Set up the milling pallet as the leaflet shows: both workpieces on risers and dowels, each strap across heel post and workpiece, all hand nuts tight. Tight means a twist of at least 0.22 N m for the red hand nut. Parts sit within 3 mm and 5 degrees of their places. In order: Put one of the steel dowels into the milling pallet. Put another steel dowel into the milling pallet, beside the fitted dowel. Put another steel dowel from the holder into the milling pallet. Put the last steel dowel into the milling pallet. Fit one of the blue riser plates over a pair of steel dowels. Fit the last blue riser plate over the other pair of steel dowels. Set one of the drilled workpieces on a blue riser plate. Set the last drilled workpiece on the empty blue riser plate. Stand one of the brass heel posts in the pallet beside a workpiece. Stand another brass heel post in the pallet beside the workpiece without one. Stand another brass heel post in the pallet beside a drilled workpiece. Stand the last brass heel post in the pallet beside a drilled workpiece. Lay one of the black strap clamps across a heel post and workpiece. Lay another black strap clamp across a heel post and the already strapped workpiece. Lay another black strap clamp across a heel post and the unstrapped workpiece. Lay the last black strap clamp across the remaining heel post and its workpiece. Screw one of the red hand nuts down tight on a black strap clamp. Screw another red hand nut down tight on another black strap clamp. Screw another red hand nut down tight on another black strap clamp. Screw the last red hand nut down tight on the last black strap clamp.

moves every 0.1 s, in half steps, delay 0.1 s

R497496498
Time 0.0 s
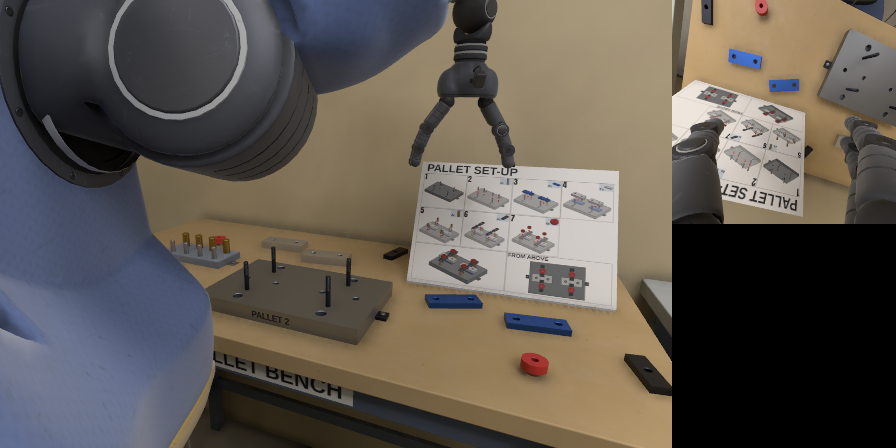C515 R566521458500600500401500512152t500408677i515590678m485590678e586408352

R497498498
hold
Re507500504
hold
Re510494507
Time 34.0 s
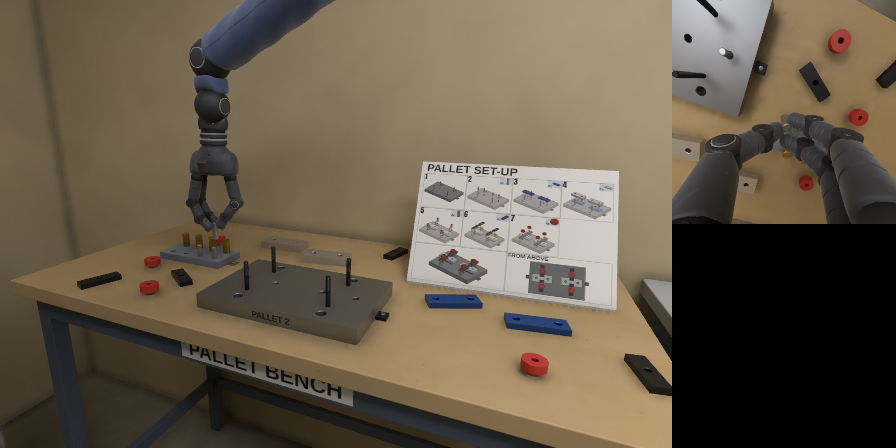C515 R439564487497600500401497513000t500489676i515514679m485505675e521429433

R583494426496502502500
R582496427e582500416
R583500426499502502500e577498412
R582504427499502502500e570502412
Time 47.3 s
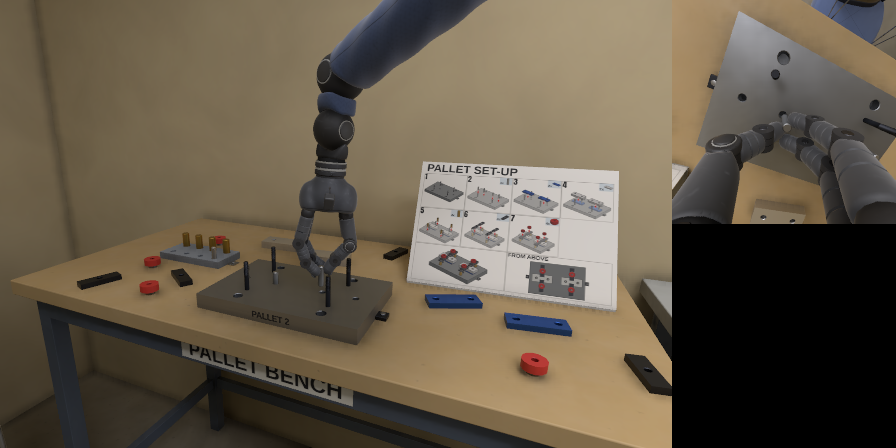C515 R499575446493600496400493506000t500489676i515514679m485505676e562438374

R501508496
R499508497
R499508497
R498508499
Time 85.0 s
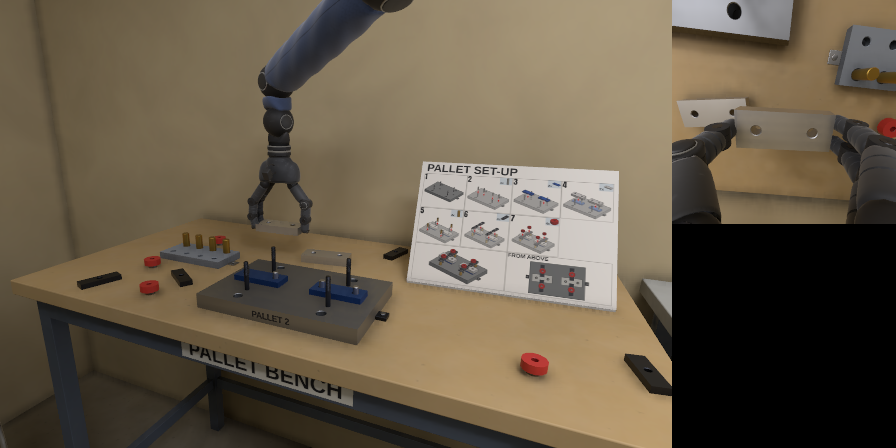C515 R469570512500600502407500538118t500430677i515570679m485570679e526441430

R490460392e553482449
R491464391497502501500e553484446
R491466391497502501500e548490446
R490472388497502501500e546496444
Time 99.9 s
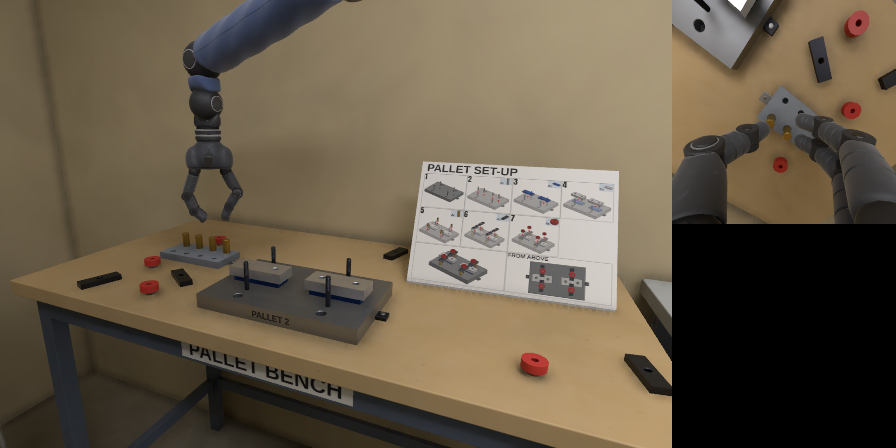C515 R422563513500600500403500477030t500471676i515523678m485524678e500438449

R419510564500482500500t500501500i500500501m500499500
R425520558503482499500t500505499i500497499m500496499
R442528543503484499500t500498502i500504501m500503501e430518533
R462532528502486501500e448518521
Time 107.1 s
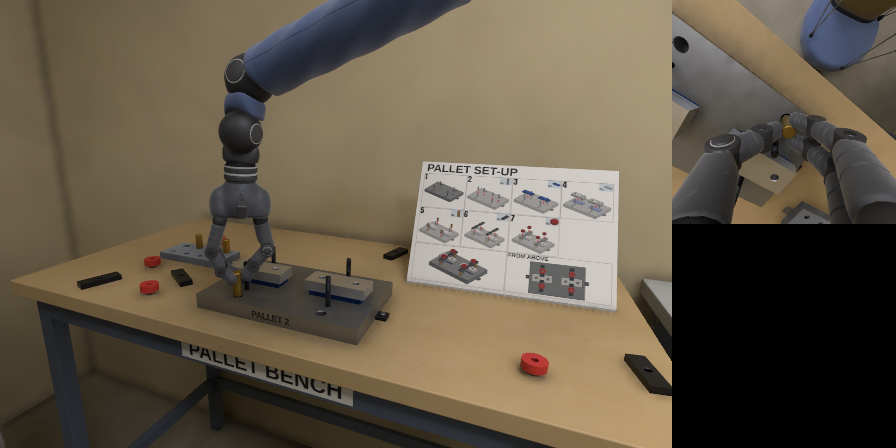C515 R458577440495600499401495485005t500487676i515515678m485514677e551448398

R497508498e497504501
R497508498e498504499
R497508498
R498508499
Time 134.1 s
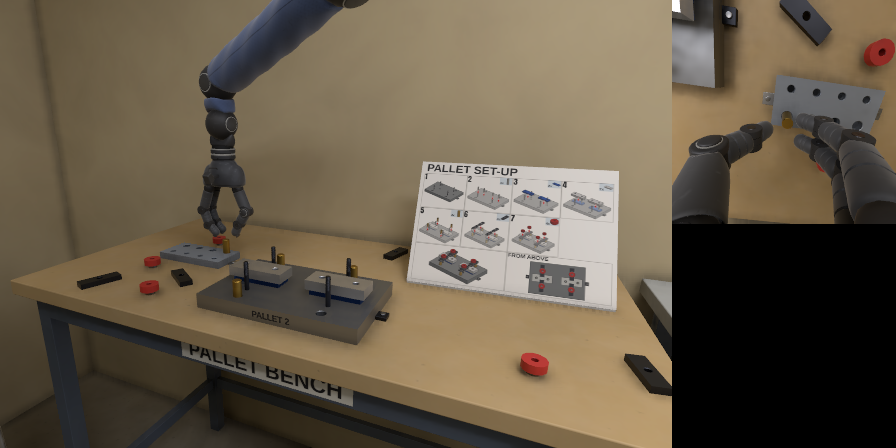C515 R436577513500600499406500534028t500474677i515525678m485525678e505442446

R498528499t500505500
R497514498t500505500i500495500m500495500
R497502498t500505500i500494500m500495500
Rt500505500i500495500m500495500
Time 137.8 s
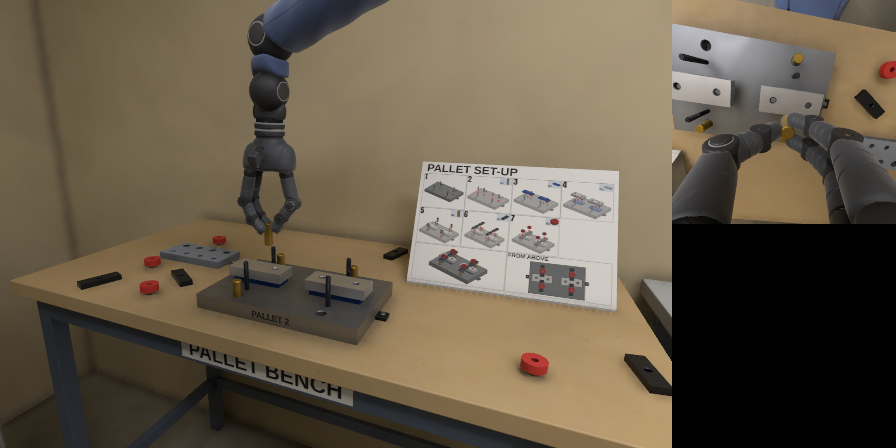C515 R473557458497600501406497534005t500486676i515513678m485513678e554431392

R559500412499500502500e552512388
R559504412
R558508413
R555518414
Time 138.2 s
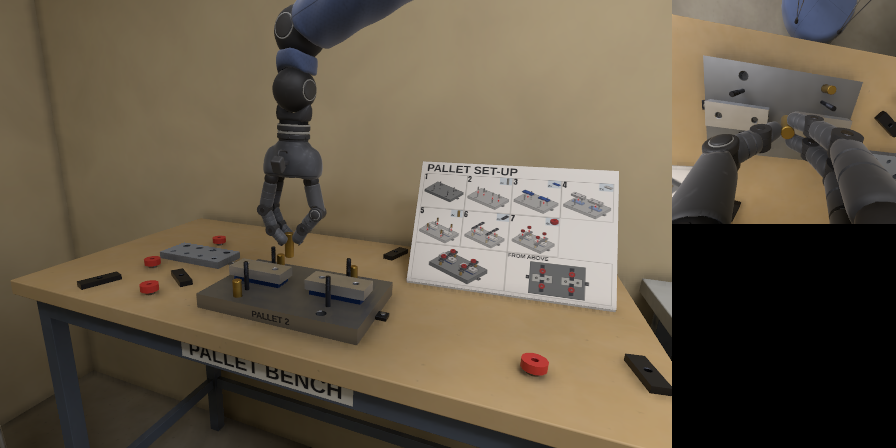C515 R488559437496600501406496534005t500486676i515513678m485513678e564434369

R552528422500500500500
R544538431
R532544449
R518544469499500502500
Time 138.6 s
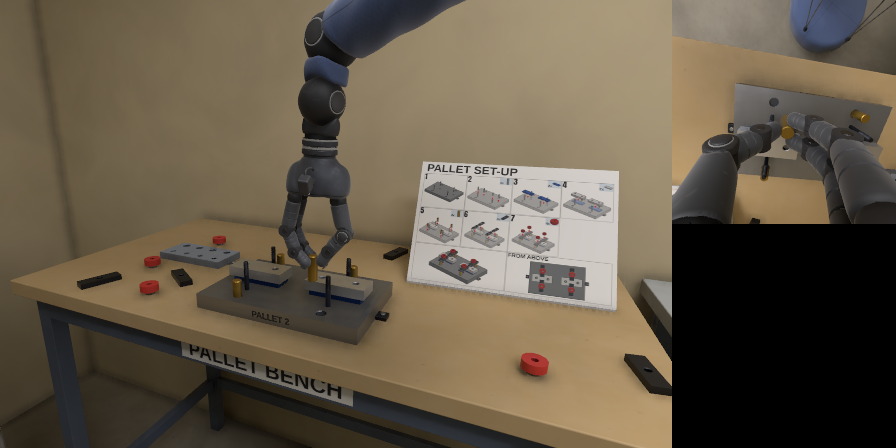C515 R497567423496600501406496533004t500486676i515513678m485513678e569439350

R507536486
R502522494
R498508496
hold
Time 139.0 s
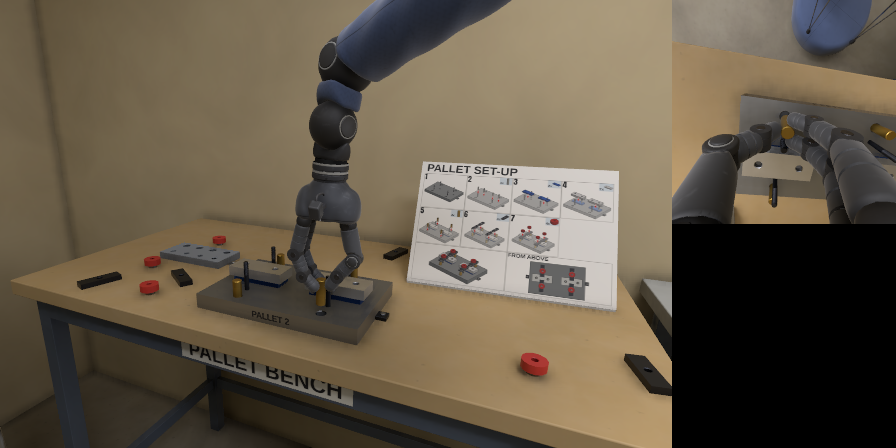C515 R499573421495600501406495534004t500486676i515513678m485513678e569441349

R497496498
hold
hold
hold
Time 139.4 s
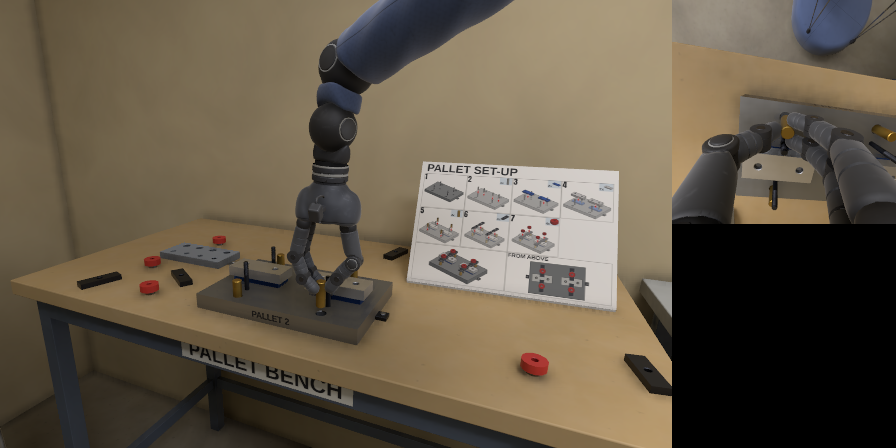C515 R499573421495600501406495534004t500486676i515513678m485513678e569441349

hold
Re502496497
hold
R497496501
hold
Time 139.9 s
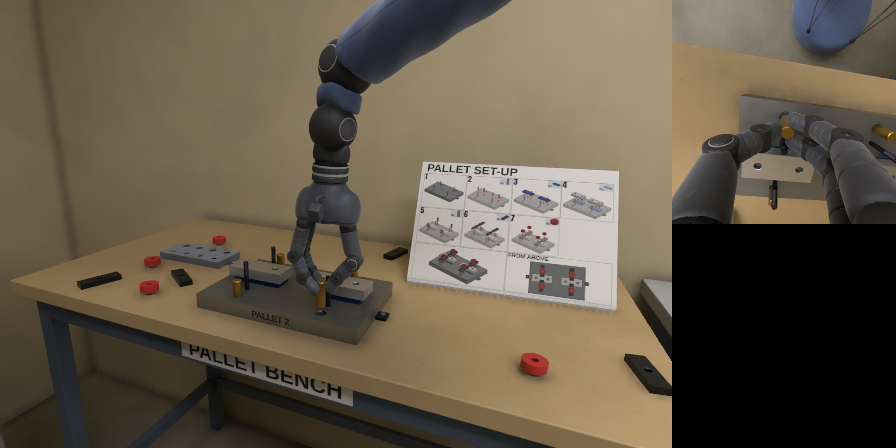C515 R499573421495600501406495534004t500486676i515513678m485513678e569441349

hold
R497500498
R497504498501500498500
R497506498
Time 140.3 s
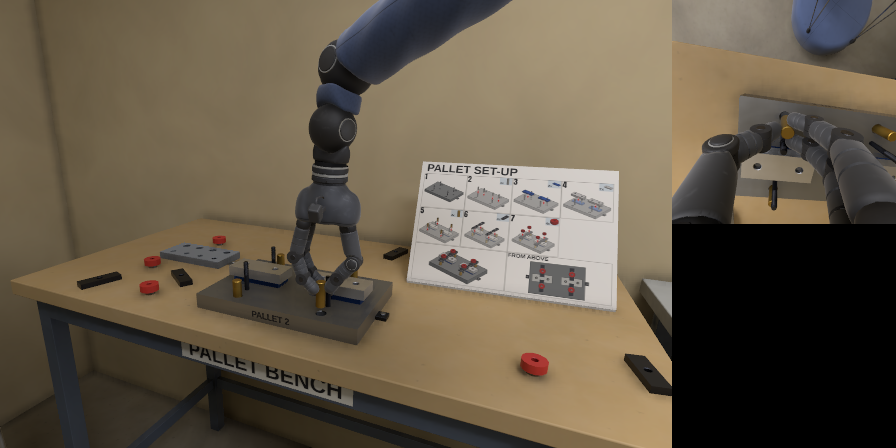C515 R499574421496600501406495534004t500486676i515513678m485513678e569441350

R497508498501500498500
R498508499501500498500
R498508499
R498508496
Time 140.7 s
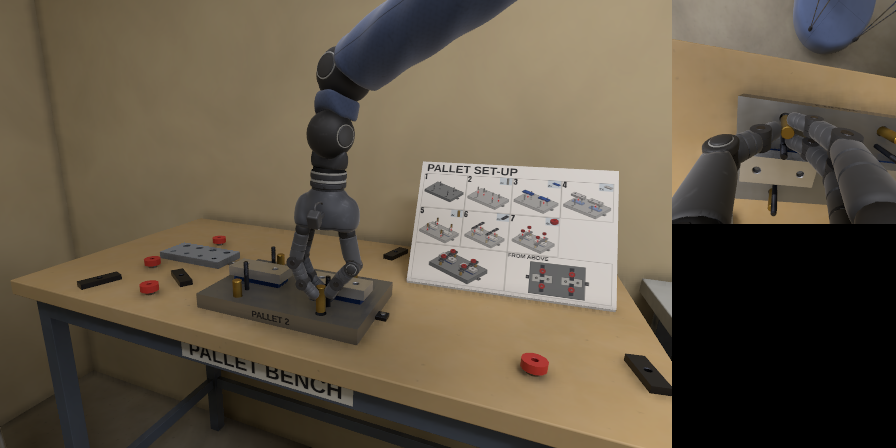C515 R499576421496600501406496533004t500486676i515513678m485513678e568442351

R498508496
R498508499
R497508501
R498508499
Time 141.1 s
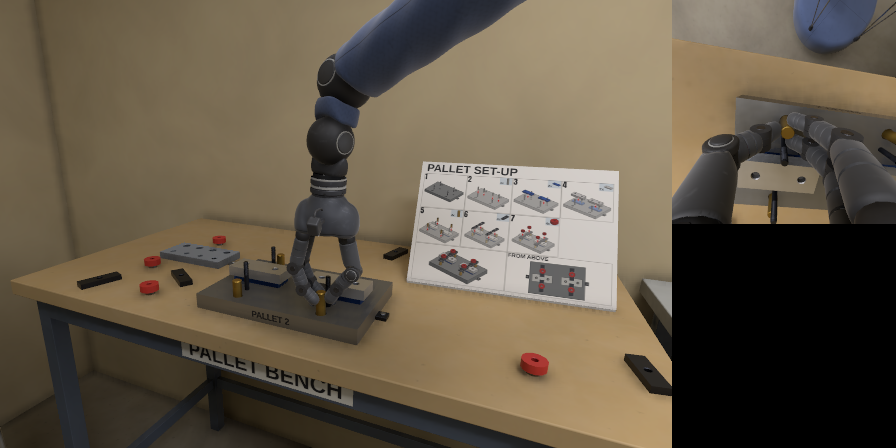C515 R499579421497600501406496534004t500486676i515513678m485513678e568442352

R498508499
R497508498
R497508498
hold
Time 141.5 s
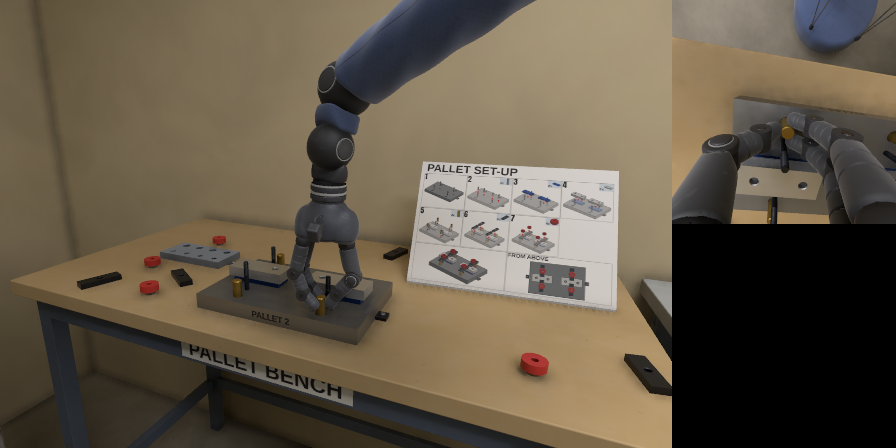C515 R499581421497600502406496534004t500486676i515513678m485513678e568443353

R498496499
hold
hold
hold
hold
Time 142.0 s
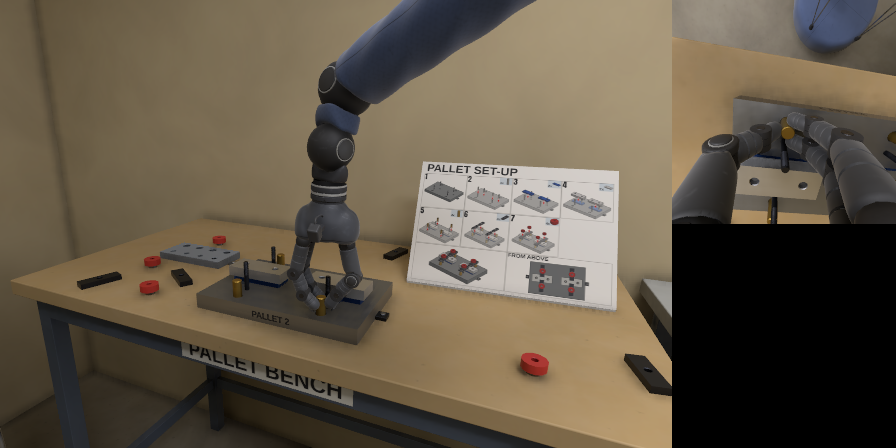C515 R499580421497600502406496534004t500486676i515513678m485513678e568443352

hold
R496498499t500503499i500496499m500498499
Rt500501500i500499500m500499500
Rt500499500i500502500m500502500
R498494499t500497500i500503500m500503500
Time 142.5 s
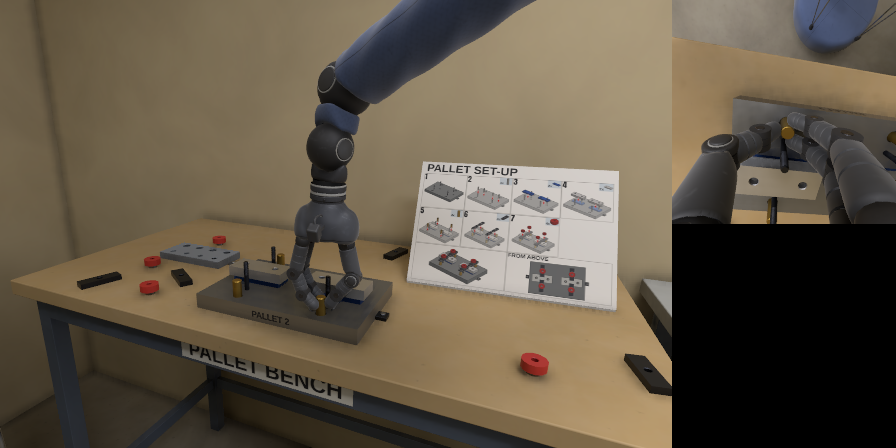C515 R499580421497600502406496534007t500485677i515514679m485514678e568443353

R498486499t500496500i500504500m500505500
R497472498t500492500i500509500m500509500
R497454498499500497500t500491500i500510499m500509500
R499440497i500507499
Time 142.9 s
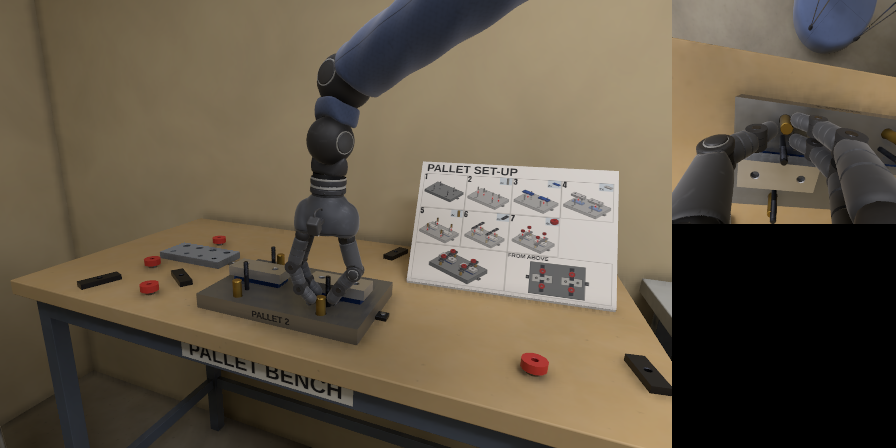C515 R499574421497600502406497533024t500476677i515523678m485523678e569442351

R499434497498500496500i500503500
R503436495496500495500
R517452492
R531470489498500496500
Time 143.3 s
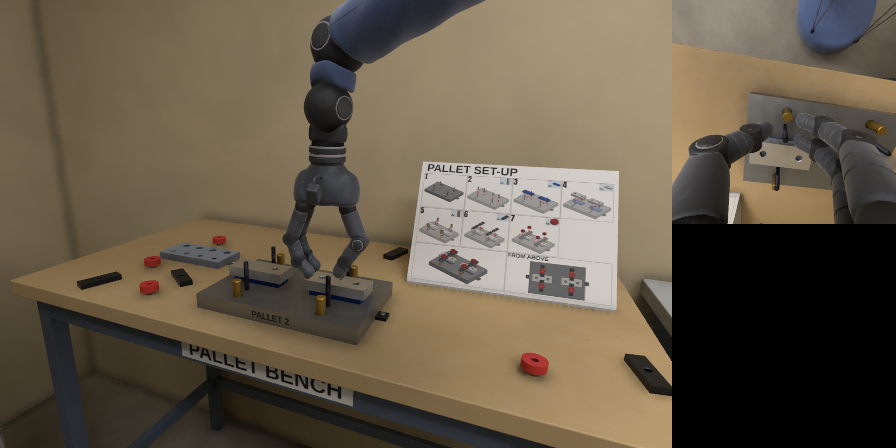C515 R500563420499600500406499533028t500474677i515525678m485525678e569439347

R531486489
R522496493
R511500495
hold
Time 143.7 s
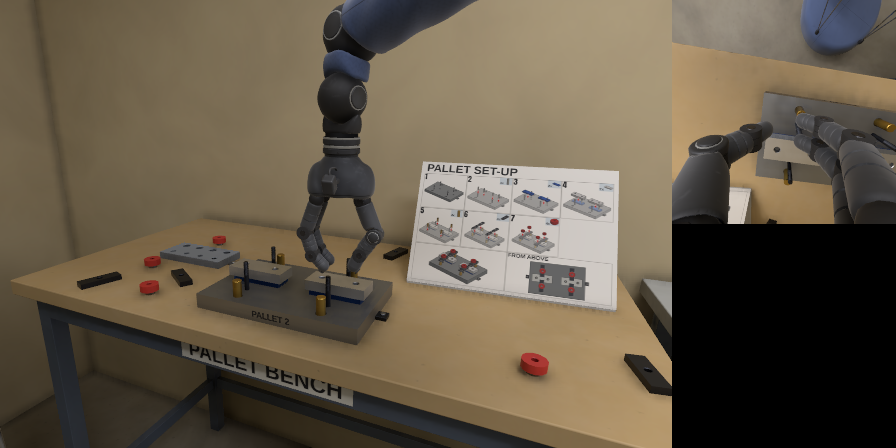C515 R506562419500600500406500533028t500474677i515525678m485525678e570440342

hold
hold
hold
hold
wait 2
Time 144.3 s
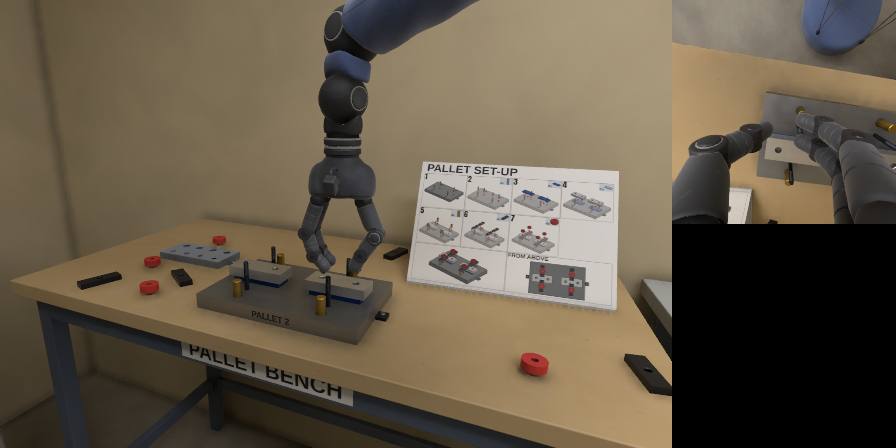C515 R506562419500600500406500533028t500474677i515525678m485525678e570440342

hold
Rt500497501i500503501m500503501
Rt500482505i500519505m500519505
Rt500462506i500542505m500536505
Rt500444500i500551500m500554500
Rt500454496i500546495m500549495
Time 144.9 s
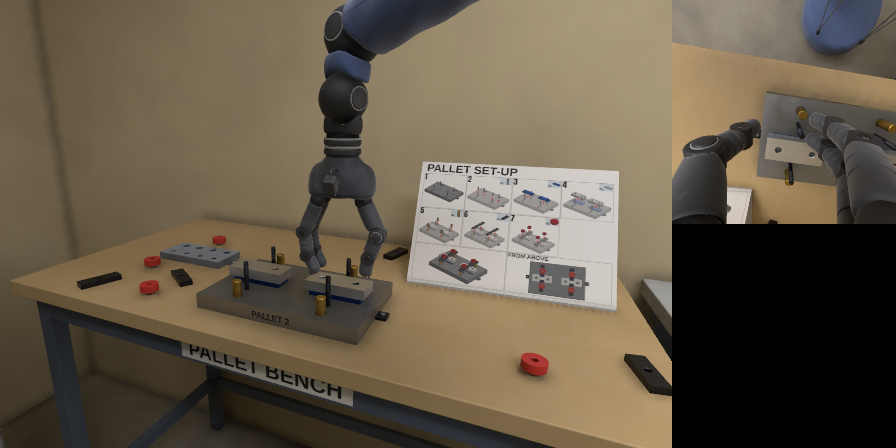C515 R506562419500600500406500533119t500428682i515570683m485569683e570440342

Rt500471494i500528494
Ri500514496
Rt500495498m500504499
Rt500497499
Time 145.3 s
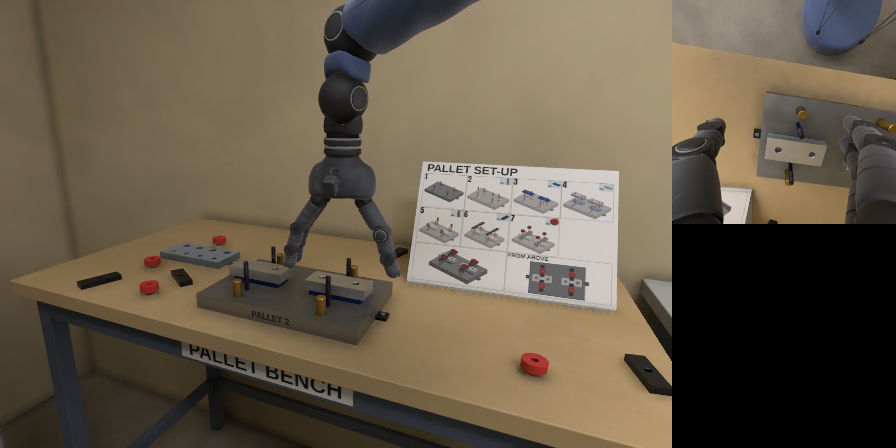C515 R506562419500600500406500533152t500409677i515589678m485590678e570440342

R505496496t500507499i500492500m500491500
R514498493t500512500i500488500m500488500
R532500488t500511500i500489500m500489500
R550502483500498500500t500509499i500489499m500489499
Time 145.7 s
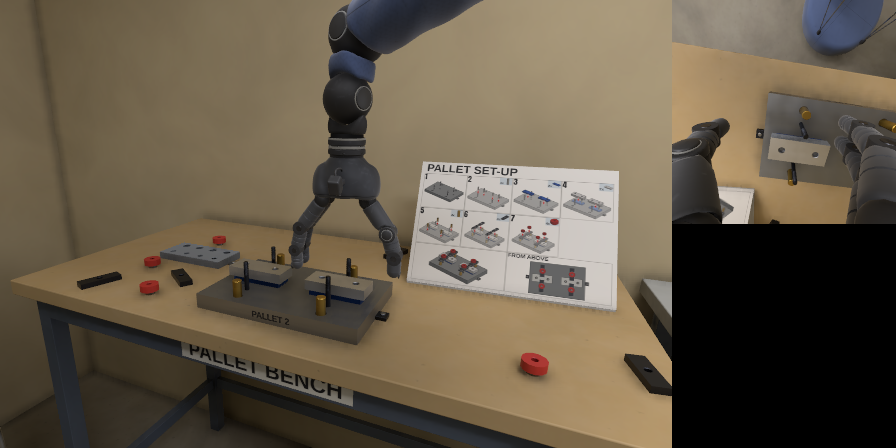C515 R511562417500600500406500533135t500420677i515577678m485578678e570440338

R573506477t500507500i500489500m500489500
R592508470500496500500t500507500i500489500m500489500
R603508468t500506500i500488500m500488500
R606508467501498498500t500507500i500488500m500488500
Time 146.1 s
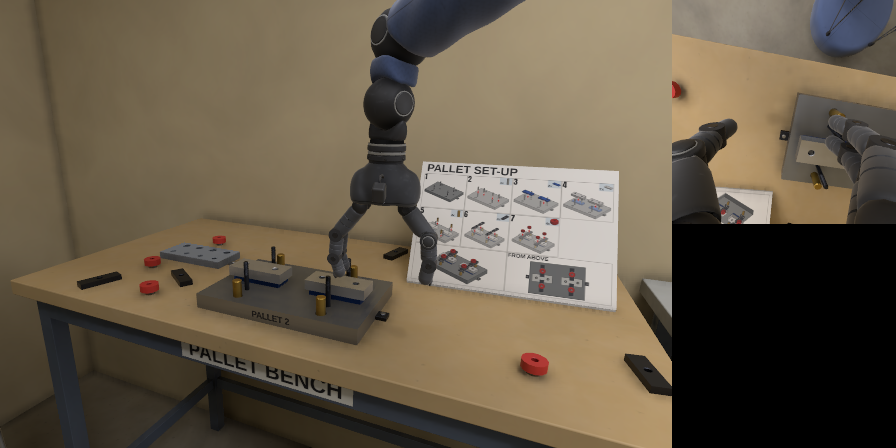C515 R531564411499600500405500531112t500429677i515563678m485563678e570443320

R606508467501498498500t500507500i500488500m500489500
R606508467501496498500t500508500i500488500m500488500e490516428
R606508467501496498500t500509500i500488499m500488500e489518437
R608508468t500509500i500488494m500488495e491514448
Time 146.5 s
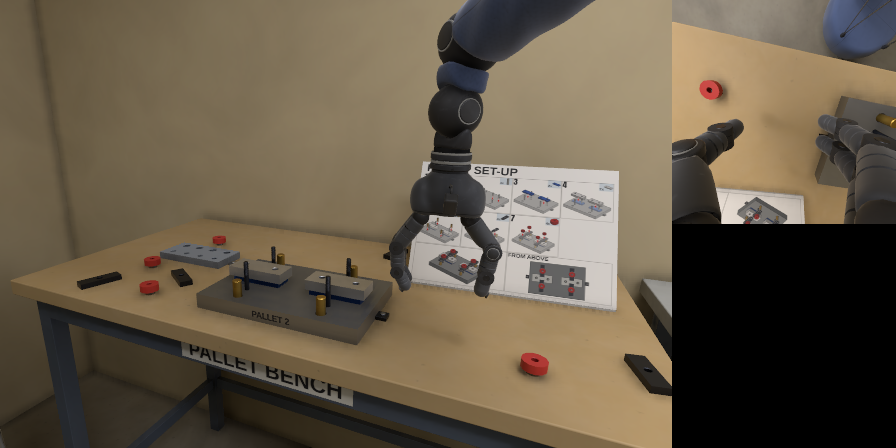C515 R554567404499600500404499528087t500439677i515548677m485549678e569446305

R608506468501498498500t500510500i500488488m500488489e492508458
R606510467499496497500t500509500i500487484m500487483e493508467
R605508469t500509499i500489488m500489487e495504475
R608508468499498497500t500511492i500496494m500491493e497502483
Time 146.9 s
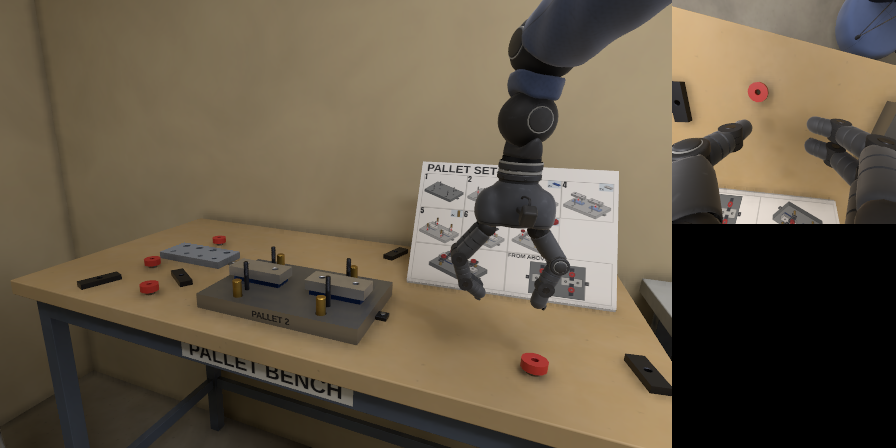C515 R575569398499600500404499526062t500449677i515533662m485534662e567447297

R608508468501496498500t500512487i500498498m500497498e498502492
R606510467t500512483i500497499m500497499e499502497
R605512469501498498500t500512489e501498506
R603520468499496497500t500506498i500499500e503496517
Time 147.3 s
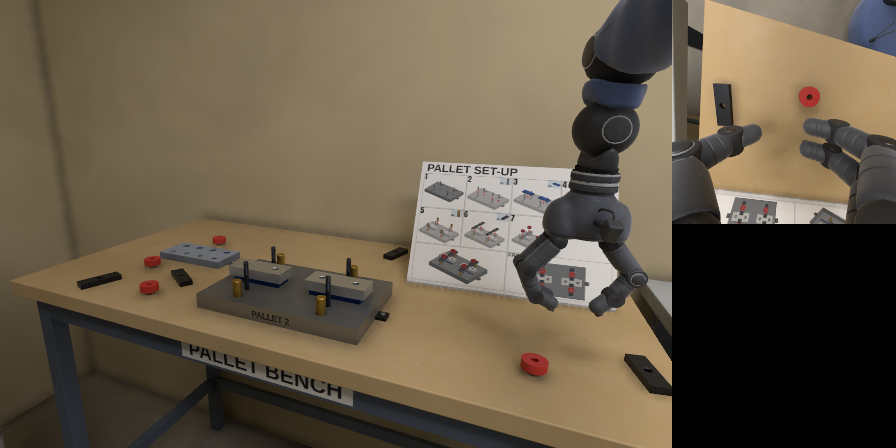C515 R601573390499600500403499524040t500467659i515530660m485529660e567448295

R598528472t500498505i500498499m500497499e506496528
R587536474499498497500t500497501i500499500m500499500
R567542479501498498500t500501497
R545546487t500504496m500501501
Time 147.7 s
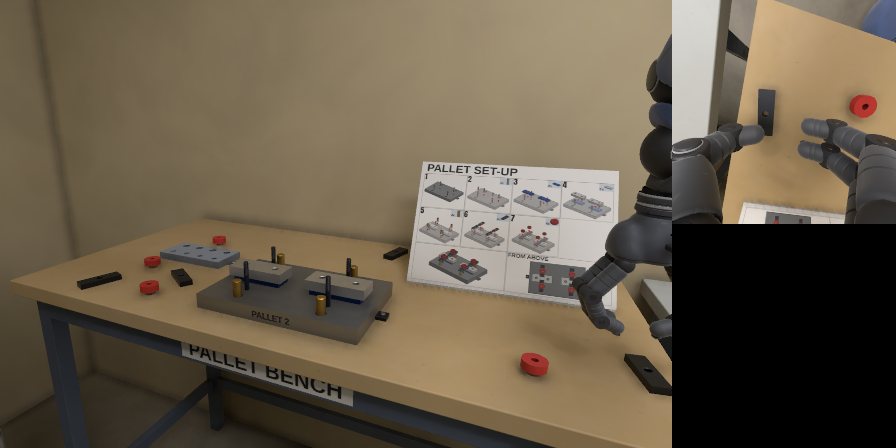C515 R617580386498600500402498522041t500465661i515529660m485528660e568447301

R522540493501498496500m500501500
R507528497t500502499
R499514497501498498500t500502499
R496504499
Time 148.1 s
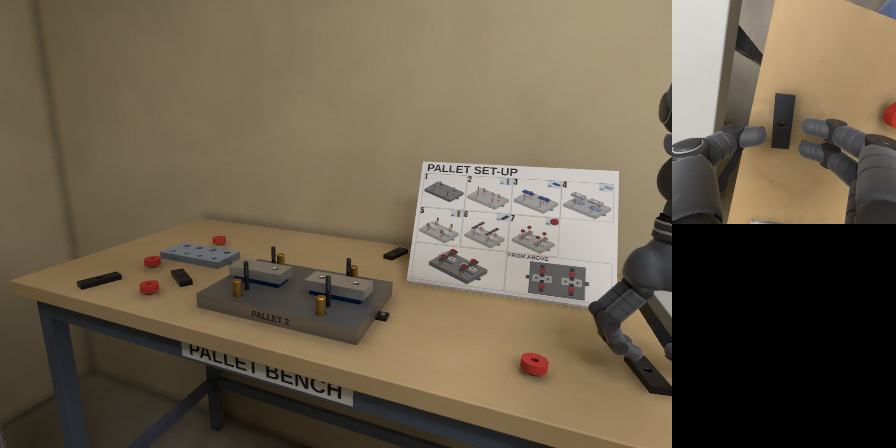C515 R621587385500600500402500521038t500468659i515529660m485529660e569446305

Rt500501500
hold
hold
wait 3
R497494501
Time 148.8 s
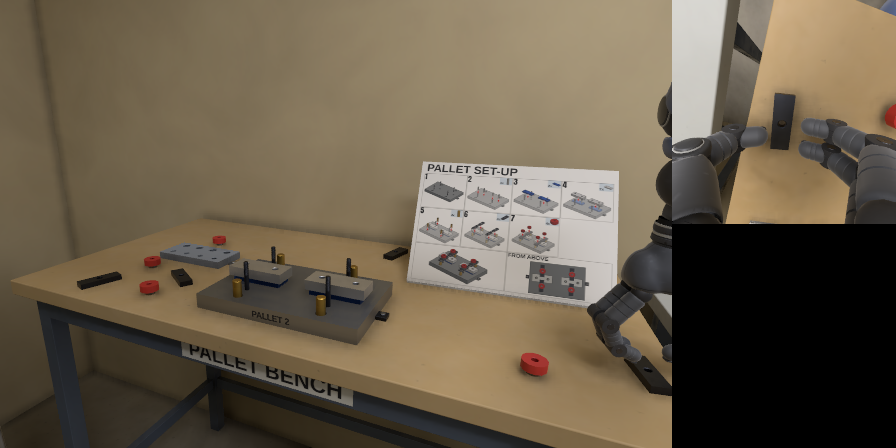C515 R621588385500600500402500520037t500469659i515529660m485529660e569446305

hold
hold
hold
R498510492500506500500
R501522488500510500500
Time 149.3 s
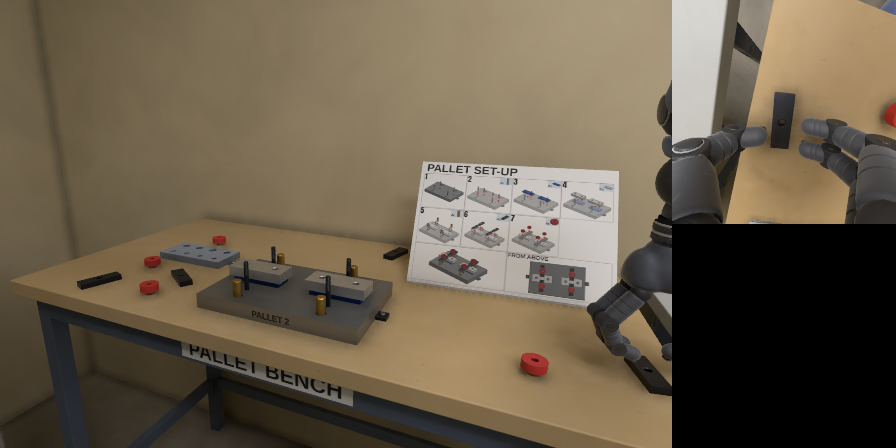C515 R621588385500600500402500521037t500469659i515529660m485529660e569446305

R499530490
R498530496t500504500i500496500m500496500
R497522498t500508500i500493500m500493500
R497510498t500503498i500497499m500497499
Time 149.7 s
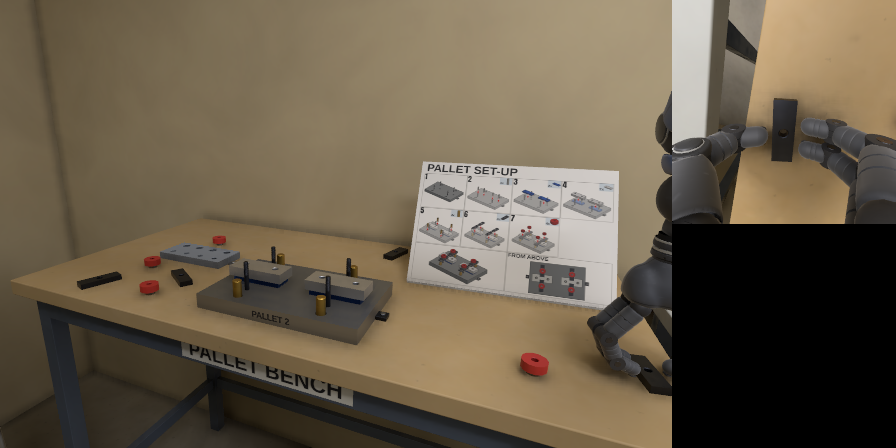C515 R621595383500600500403500525030t500473659i515526660m485526660e569446309

Rt500501500i500498500m500498500
Rt500497500i500495500m500495500
Rt500497501i500496501m500496501
Ri500499501m500496501
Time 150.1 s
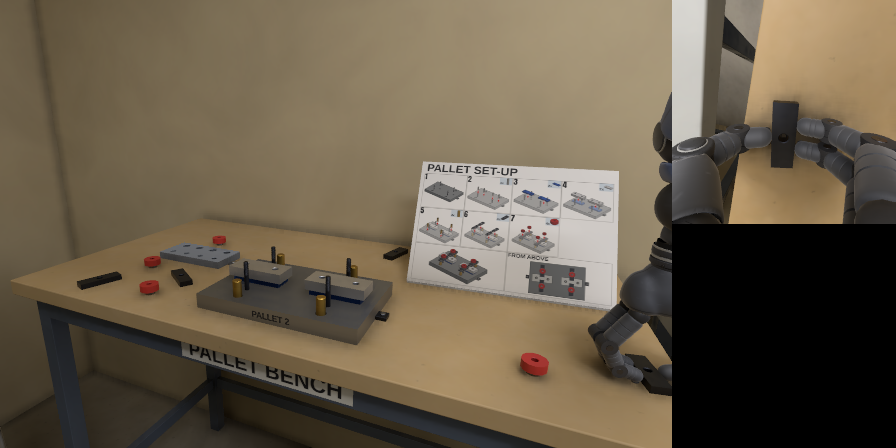C515 R621595383500600500403500525026t500473658i515522660m485522660e569446309

Rt500505499i500498499m500498499
R498500499t500511496i500494497m500494497
Rt500515494i500490495m500491495
hold
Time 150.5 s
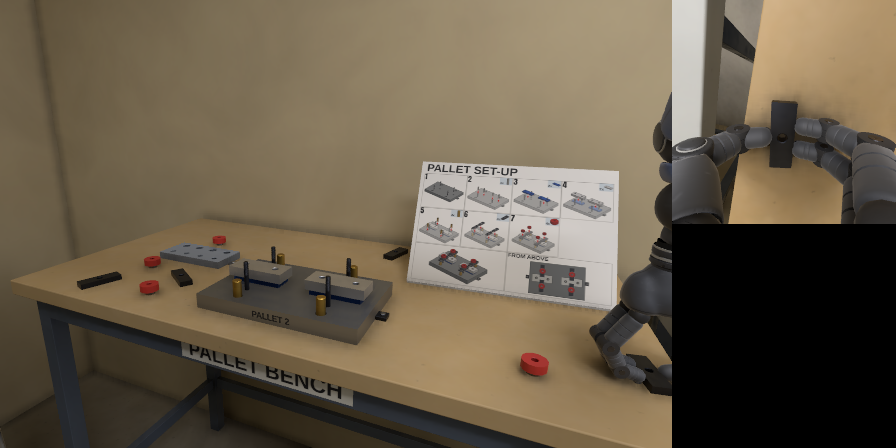C515 R621596383500600500403500525022t500476657i515520659m485521659e569446309

Rt500513494i500489495m500489495
Ri500488495
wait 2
R498494499
R496486499
R492468502e501494498
R481450504500502500500e499490487
